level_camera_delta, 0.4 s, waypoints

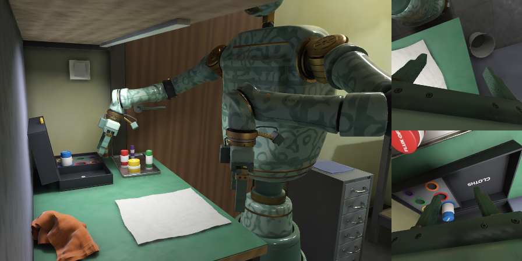R -358 305 1132, -37 92 -15, 36 0 -93, 64. L 103 276 652, -1 100 0, -5 0 -100, 110. Base. Camera 404, 1 19 98, 100 -3 0

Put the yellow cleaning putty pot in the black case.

R629515496497488506503 L500500500 B500500500
